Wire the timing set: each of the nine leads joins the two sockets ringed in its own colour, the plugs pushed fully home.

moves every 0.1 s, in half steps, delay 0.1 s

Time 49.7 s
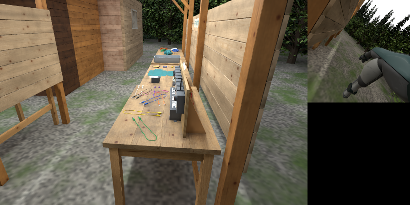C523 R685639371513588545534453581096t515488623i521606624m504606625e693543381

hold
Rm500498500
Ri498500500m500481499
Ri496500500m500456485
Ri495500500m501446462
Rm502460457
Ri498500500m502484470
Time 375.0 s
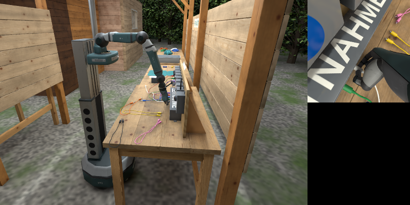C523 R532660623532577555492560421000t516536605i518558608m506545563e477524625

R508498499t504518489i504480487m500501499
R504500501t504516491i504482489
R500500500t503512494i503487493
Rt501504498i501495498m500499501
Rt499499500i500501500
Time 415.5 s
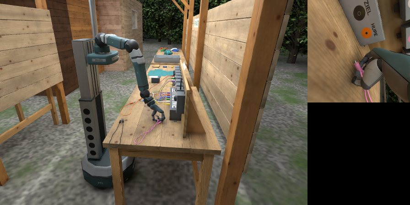C523 R508669547493591459599500484003t517534606i518561607m507544575e460536587

Rt500499499i500498499m500500498
Rt501503497i501497498m500500497
Ri501496498m500500497
Rt501504499m500500497
Rt500501500i500498500m500500497
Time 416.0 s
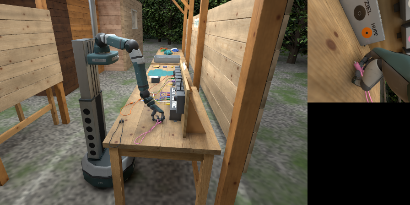C523 R508669547493591459599500484002t518534605i519559606m507544571e460536587

Rt500500501m500500497
Rm500500497
Rt500501500m500500497
R500502500503502500500t500502499i500497499m500500497
R499502499514516496500
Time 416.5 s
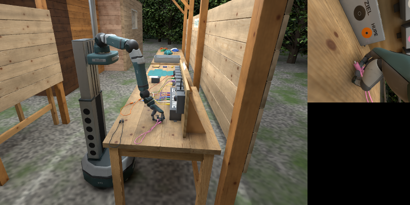C523 R508669547493591459599500484003t518534606i518559607m507544567e460536587

R499502499528532493500t500503499m500501498
R500502497536544489500i500496499m500501498
R500502497537550485500t500502500i500498500m500500499
R499500499536552481500t500501500i500499500m500499501
R499502499534554480500m500499503
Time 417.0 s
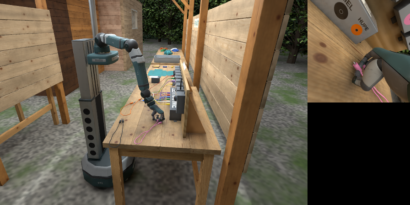C523 R508669548494599490586499449003t517533606i518559607m507544564e459535586

R499502499531554477500
R499502499528554474500m500500502
R497502500527552470500
R497502500524552467500
R497502500522550463500
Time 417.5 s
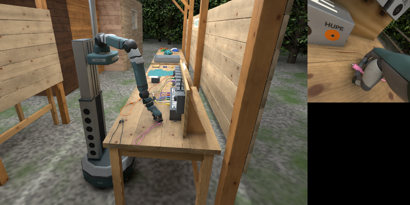C523 R508669549520597512553500415003t517534606i518559607m507544567e457536584

R497502500520548459500t501502499i500498499
R499502501517546454500i500497499
R499504501514542451500t501503499m500500499
R499504501510534453500i501496499
R497502500507526458500m500501498
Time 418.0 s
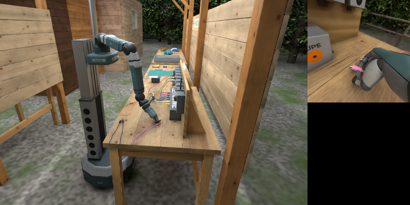C523 R509669549560579510517500401002t517534606i518559608m507544566e456543584

R499502501504516474500
hold
hold
Rt500501500i500498499m500499501
Rm500499502
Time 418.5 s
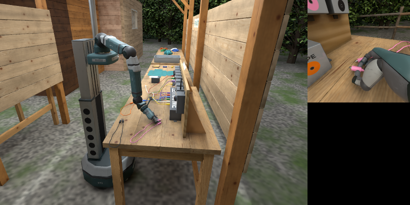C523 R510669549569572507510501400003t517534606i519558608m507545565e456547585

hold
R496488499t501503499i501496498
R486462501t501505498i501495497m500501499
R477434501500502500500m500501498
R470416503500504500500t501506497i501494497m500500497
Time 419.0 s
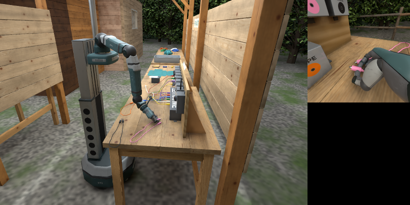C523 R507662549569572507509500400002t518534606i519558607m507545566e456539583

R469406502500504500500t501507497i501493497m500500497
R468404503500504500500t501508497
R472410513506504500500t501509496i501492495
R482426535516506500500t501510496i502491495
R500456564528506501500t501511495i502490494
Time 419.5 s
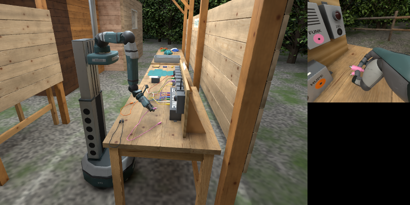C523 R499639552569572507505505400002t518535606i519558607m507545563e454515582

R520500592541508505500
R535532611550508507500
R541544619552510511500t501509495i502491495
R541544619548512516500t501510495i502490495
R541542617545512519500
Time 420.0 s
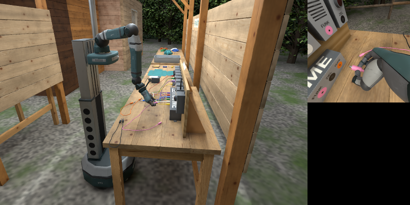C523 R506644577567569527496540408001t517535606i519558607m507545563e464510596

R543542599535510518500
R544546568522508514500t502511495
R545548537513504509500
R542546513
R531536501
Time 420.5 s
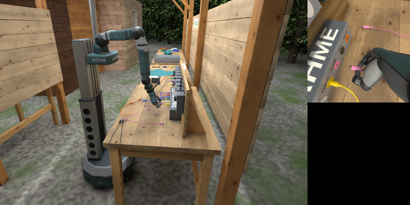C523 R517657595561569539483559421001t518535606i519558607m507545563e471519607

R517518499500500500500
Rt501509496
Rt501506498i501494497
Rt501504498i501495497
hold
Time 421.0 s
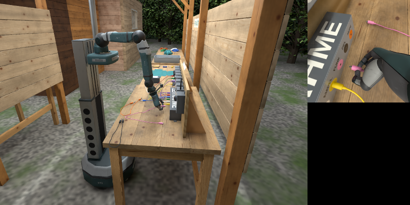C523 R520659595561569539484559421002t518534606i519558607m507545563e471521607

hold
R511504499t500505498
R523508499499498499500
R531510498500498497500
R528508498
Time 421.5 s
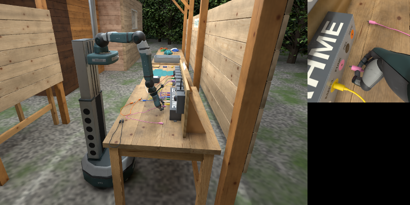C523 R523660595561569539485559421002t517534606i519558607m507545563e472524608

R523506499
R517500499
R510496501
R504492501
R501492499
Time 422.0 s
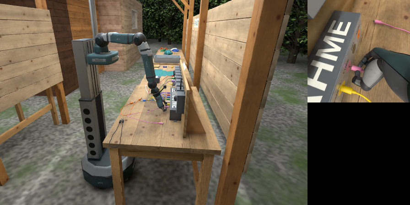C523 R527660595561568540485559421002t517534607i519558607m507545563e472525608

R501492496
R502498494
R501504496
R501506499
R503502503
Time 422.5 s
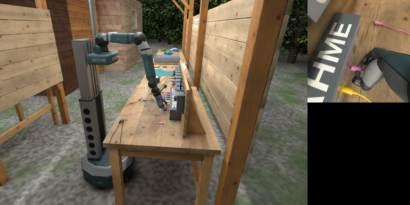C523 R528660594561568540485559421002t517534607i519558607m507545563e472525608

R506500502
R508498499
Rt502507497
Rt502508496i501494497
Rt502509496i501493497
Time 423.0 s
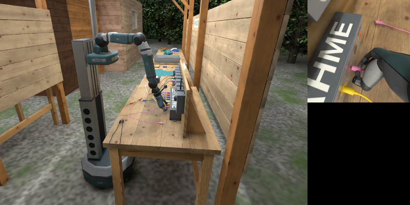C523 R528660594561568540485559421002t517534606i519558607m507545563e472525608

Rt502510495i501491496
R503498500499498499500t502513493i502488494
R503498500494492495500t504521488i504482489m500500501
R504500501491488492500t504524484i505479485
R504500501493490493500i505478485
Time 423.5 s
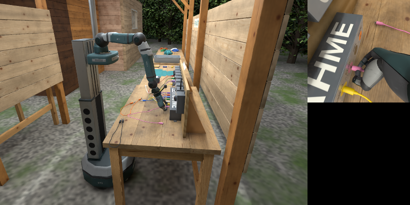C523 R528660594561568540489558419001t517535606i518558607m507545563e472526608

R507498501m500500499
R510498501
R514496499
R517496499
R520494499
